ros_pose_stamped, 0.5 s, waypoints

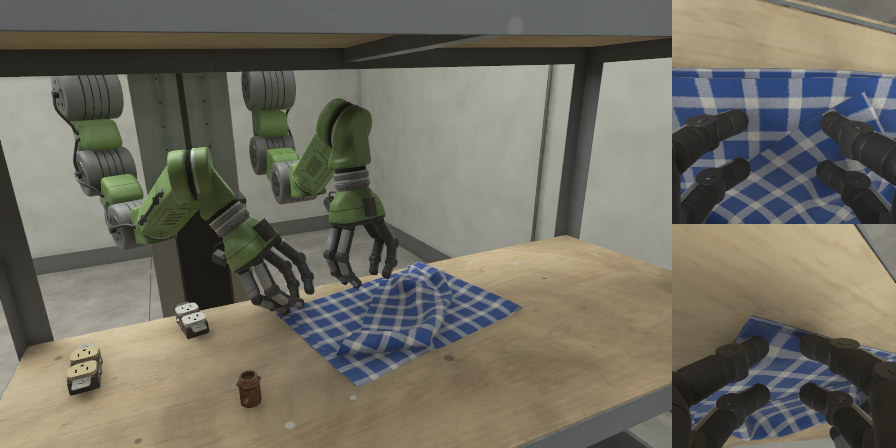R 556 101 977, 28 51 -82, -70 69 19, 19, tips 18 -17 146, 18 18 146, -18 18 146, -18 -18 146. L 554 230 992, 18 4 -98, -19 98 1, 46, tips 18 31 147, 18 -31 147, -18 -31 147, -18 31 147. Camera 1174 -61 1298, -89 34 -30, 37 93 -4
right_pose: {position: {x: 0.5560, y: 0.1011, z: 0.9767}, orientation: {x: -0.342, y: 0.889, z: 0.196, w: 0.232}}
right_gripper: {position: 0.0187}
right_thumb: {thumb_x: 0.0182, thumb_y: -0.0168, thumb_z: 0.1464}
right_index: {index_x: 0.0184, index_y: 0.0180, index_z: 0.1465}
right_middle: {middle_x: -0.0184, middle_y: 0.0180, middle_z: 0.1465}
right_ring: {ring_x: -0.0184, ring_y: -0.0179, ring_z: 0.1465}
left_pose: {position: {x: 0.5536, y: 0.2296, z: 0.9923}, orientation: {x: -0.095, y: 0.991, z: 0.013, w: 0.093}}
left_gripper: {position: 0.0457}
left_thumb: {thumb_x: 0.0183, thumb_y: 0.0308, thumb_z: 0.1468}
left_index: {index_x: 0.0184, index_y: -0.0309, index_z: 0.1466}
left_middle: {middle_x: -0.0184, middle_y: -0.0308, middle_z: 0.1469}
left_ring: {ring_x: -0.0184, ring_y: 0.0310, ring_z: 0.1467}

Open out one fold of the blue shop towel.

right_pose: {position: {x: 0.5559, y: 0.1009, z: 0.9687}, orientation: {x: -0.341, y: 0.890, z: 0.198, w: 0.228}}
right_gripper: {position: 0.0286}
right_thumb: {thumb_x: 0.0202, thumb_y: -0.0266, thumb_z: 0.1484}
right_index: {index_x: 0.0184, index_y: 0.0175, index_z: 0.1469}
right_middle: {middle_x: -0.0184, middle_y: 0.0175, middle_z: 0.1469}
right_ring: {ring_x: -0.0184, ring_y: -0.0175, ring_z: 0.1469}
left_pose: {position: {x: 0.5546, y: 0.2210, z: 0.9882}, orientation: {x: -0.096, y: 0.992, z: 0.011, w: 0.085}}
left_gripper: {position: 0.0459}
left_thumb: {thumb_x: 0.0183, thumb_y: 0.0302, thumb_z: 0.1468}
left_index: {index_x: 0.0184, index_y: -0.0307, index_z: 0.1466}
left_middle: {middle_x: -0.0184, middle_y: -0.0310, middle_z: 0.1469}
left_ring: {ring_x: -0.0184, ring_y: 0.0307, ring_z: 0.1467}
